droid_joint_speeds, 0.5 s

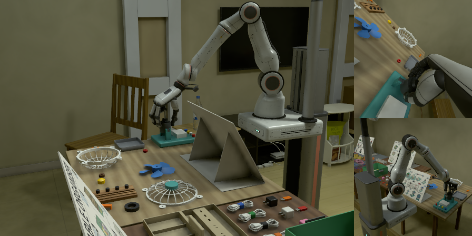R joints 23 13 127 75 15 -109, 577 -157 110, 3 -11 -99, 100 10 2, 52, tips 23 25 177, 35 96 179, 9 100 178, -15 61 80, -31 60 72. Torso joints 584. Base. Camera 1085 1624 631, -30 -92 -26, -95 31 -1

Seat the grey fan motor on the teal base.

[0.00, 0.00, 0.00, 0.01, 0.00, -0.01, 0.47, -0.002, -0.010, -0.001, -0.002, 0.037, -0.001, 0.000, 0.028, 0.001, 0.001, -0.007, 0.015, 0.000, -0.006, 0.015, 0.000, 0.000, 0.000, 0.000]
